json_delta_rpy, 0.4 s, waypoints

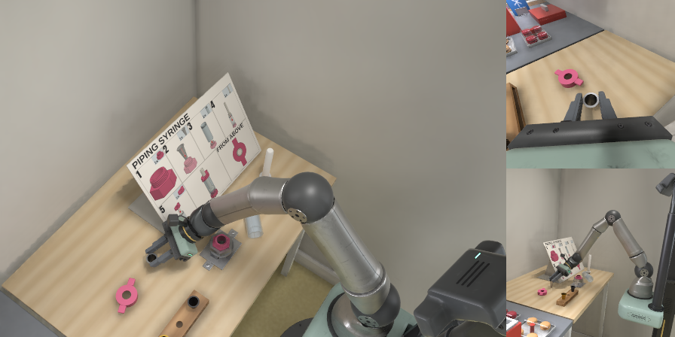R 581 185 56, 44 68 -58, 84 -54 0, 30. Camera 147 532 1300, 25 -50 -83, -83 -56 8

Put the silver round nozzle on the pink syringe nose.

{"arm": {"position": {"x": -2.9, "y": -3.5, "z": 20.1}, "rotation": {"roll": 0.0, "pitch": 0.0, "yaw": 0.2}, "grip": 0.23}}
